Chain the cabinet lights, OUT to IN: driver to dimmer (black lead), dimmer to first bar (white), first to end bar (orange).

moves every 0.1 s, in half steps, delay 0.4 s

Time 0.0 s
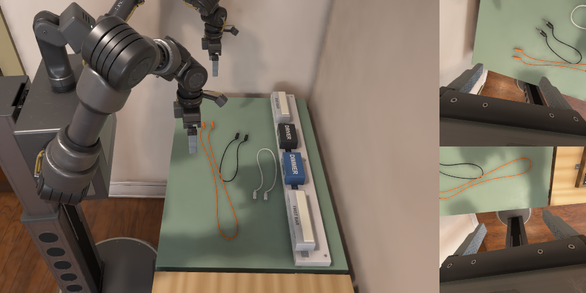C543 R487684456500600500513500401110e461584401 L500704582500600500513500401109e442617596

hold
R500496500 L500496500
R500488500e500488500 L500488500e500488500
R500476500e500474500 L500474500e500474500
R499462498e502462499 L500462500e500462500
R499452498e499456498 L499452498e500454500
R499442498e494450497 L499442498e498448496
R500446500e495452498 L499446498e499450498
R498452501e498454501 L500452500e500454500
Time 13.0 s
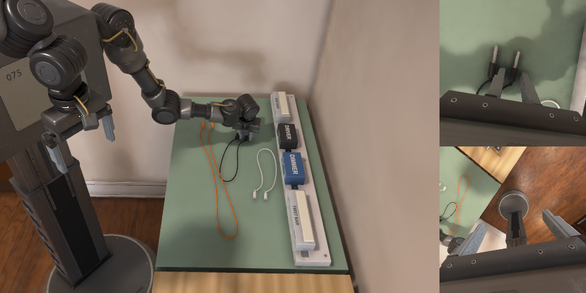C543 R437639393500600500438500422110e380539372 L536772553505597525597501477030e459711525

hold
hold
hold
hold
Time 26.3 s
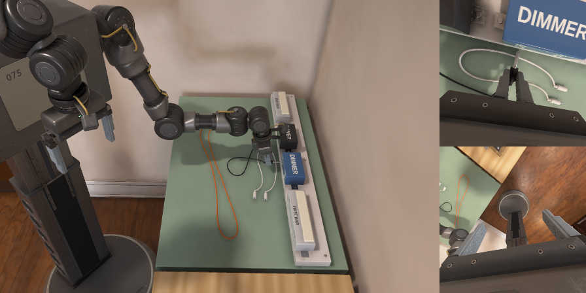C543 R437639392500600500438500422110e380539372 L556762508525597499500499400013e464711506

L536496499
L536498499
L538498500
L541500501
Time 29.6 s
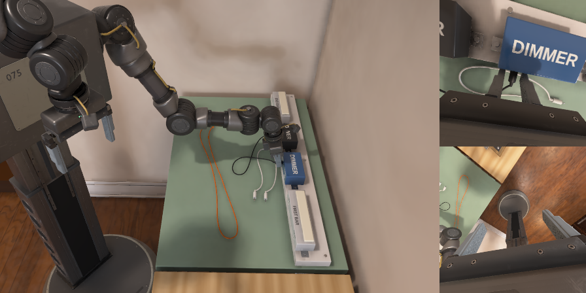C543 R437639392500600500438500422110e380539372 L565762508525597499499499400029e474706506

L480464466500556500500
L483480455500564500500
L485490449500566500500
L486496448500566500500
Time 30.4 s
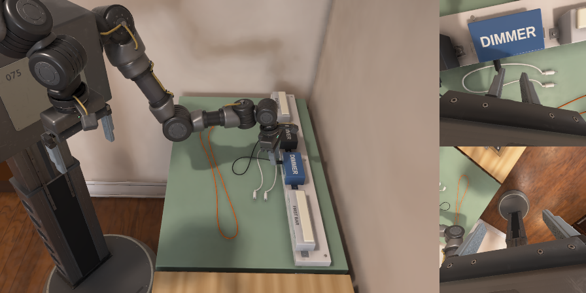C543 R437639392500600500438500422110e380539372 L560752500523597488453500412029e471707499

L482514453498564501500
L483518455500564500500
L481522460500562500500
L482522466500556500500
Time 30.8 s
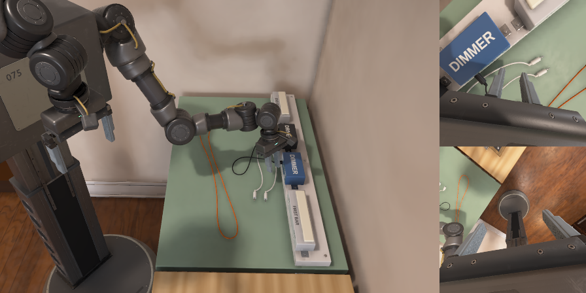C543 R437639392500600500438500422110e380539372 L557753489516597479419501441029e473705493

L485520472500548500500
L488518477500538500500
L491514482500530500500
L494508489
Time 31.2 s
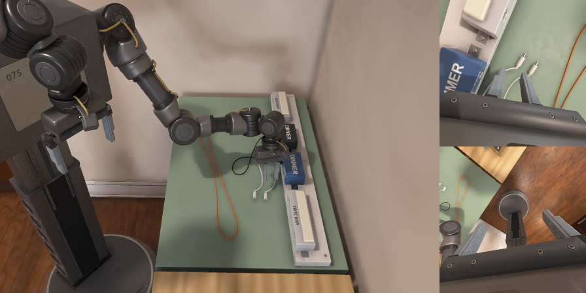C543 R437639392500600500438500422110e380539372 L554756480505597475402500482029e477703490

hold
L499500498
hold
hold
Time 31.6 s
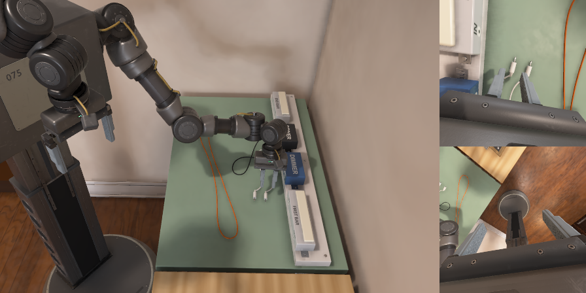C543 R437639392500600500438500422110e380539372 L551760476497597474400500510029e480701491

L500516500
L499542498
L500556500
L500554500
L498538501
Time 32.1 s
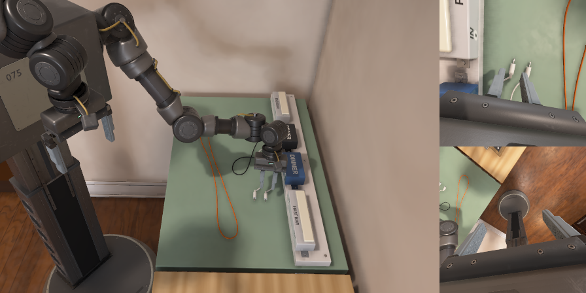C543 R437639392500600500438500422110e380539372 L551760475497597474401500512029e480701491

L498518501
L500504500
hold
hold
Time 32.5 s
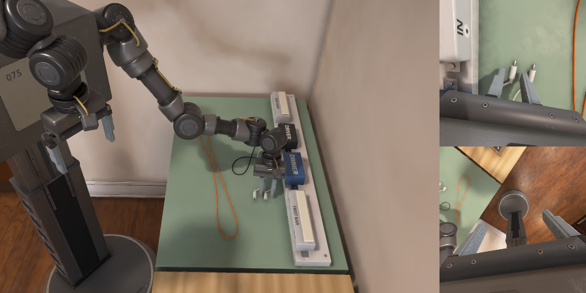C543 R437639392500600500438500422110e380539372 L551769475497597474401500512029e481701497

L500500500500500500470
hold
hold
hold
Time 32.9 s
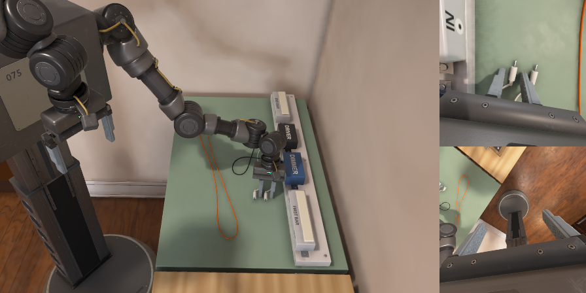C543 R437639392500600500438500422110e380539372 L551772475497597474401500512029e481701498

hold
hold
L497472504500492500500
L496448509500482500500
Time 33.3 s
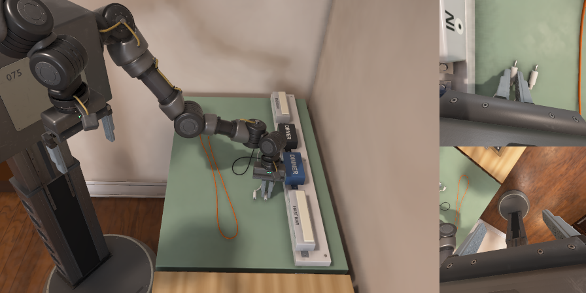C543 R437639392500600500438500422110e380539372 L551772475497597474401500512010e481701498

L494446510500462500500
L496458509500444500500
L498468510498434501500
L501472511500432500500
L501474515501432502500
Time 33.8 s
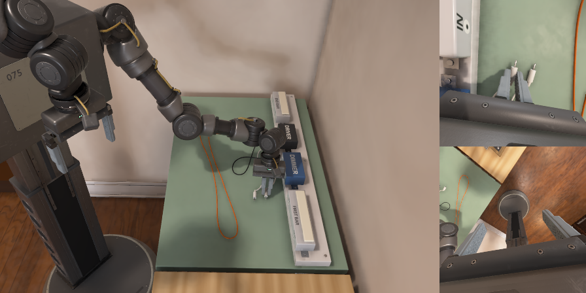C543 R438639392500600500438500422110e380539372 L551767475499597474400500507010e479703495

L500476518501430502500
L501482522500430500500
L502490526500432500500
L504498529500434500500
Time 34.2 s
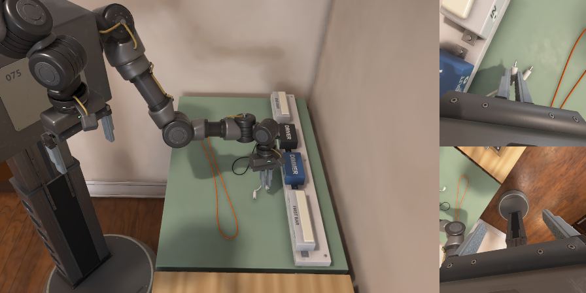C543 R437639392500600500438500422110e380539372 L550761477508596474404500472010e471706490

L509506529500434500500
L511516526500434500500
L517518520500434500500
L517518511500440500500
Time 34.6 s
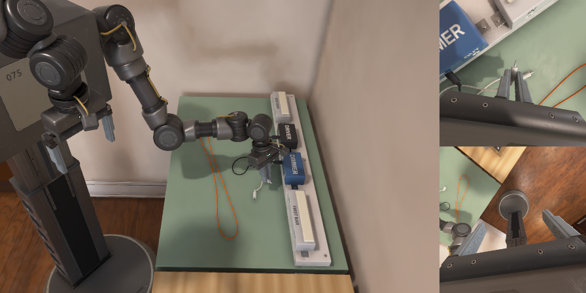C543 R437639392500600500438500422110e380539372 L550756482519597482432500427010e464710491

L519516506500450500500
L523514501502464499500
L528512501502478499500
L521508500500490500500
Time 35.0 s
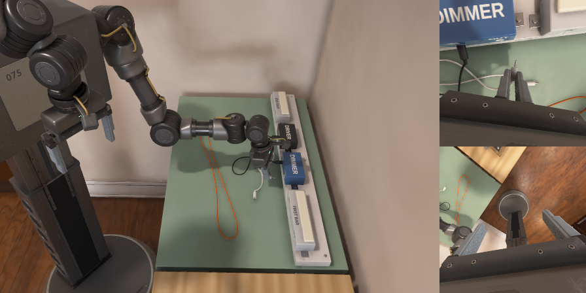C543 R437639392500600500438500422110e380539372 L553759487524597492471499404010e462711499

hold
hold
hold
hold
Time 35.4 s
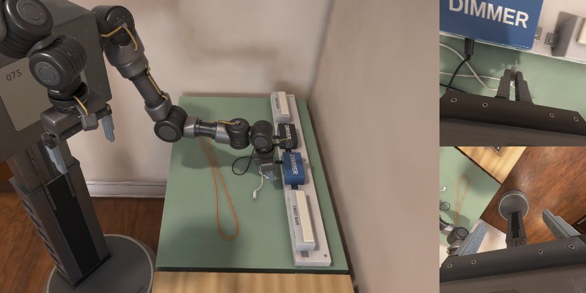C543 R437639392500600500438500422110e380539372 L557762487526597500498500400010e466710502

hold
L503500505
L504500512
L507498514
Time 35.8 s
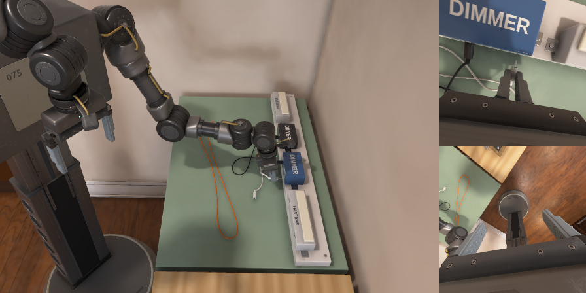C543 R437639392500600500438500422110e380539372 L558762488526597500499500400010e468709502

L508498511
L513498507
L517500502
L522500499
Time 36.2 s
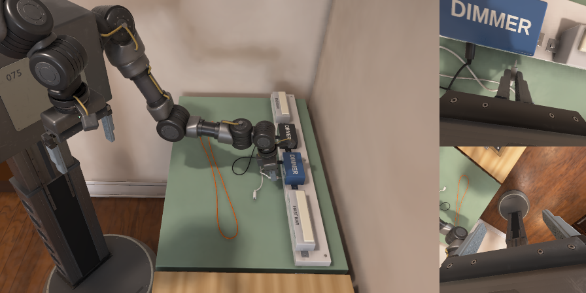C543 R437639392500600500438500422110e380539372 L559762489526597500499500400010e468709502

L526498498
L527498499
L529498498
L531498499
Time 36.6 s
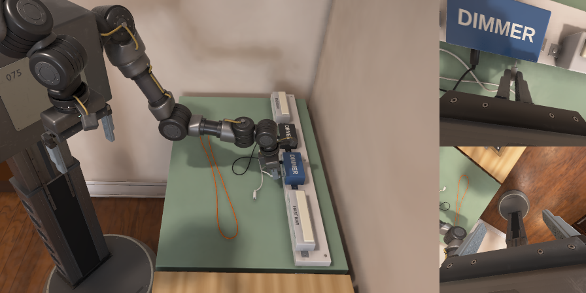C543 R437639392500600500438500422110e380539372 L560762490526597499499500400010e470708502

L530498500
L531498499499500494500
hold
hold
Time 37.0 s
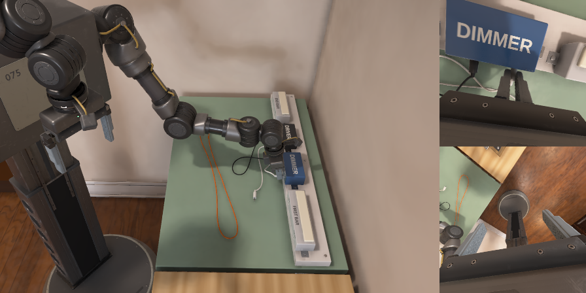C543 R437639392500600500438500422110e380539372 L564762490524597500499500400010e475705501

hold
hold
L509500500
L497500499
